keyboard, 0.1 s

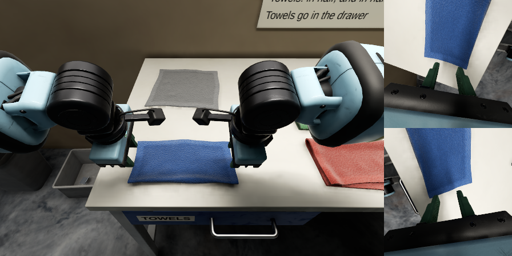R 99 346 251, 0 97 25, 0 -25 97, 38. L -144 346 252, 0 96 26, -1 26 -96, 38. Base. Head 0 46. Camera 1224, 0 72 70, 100 0 0

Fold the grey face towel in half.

R> r2 w21 k2 z3 L> r2 w21 k2 z3
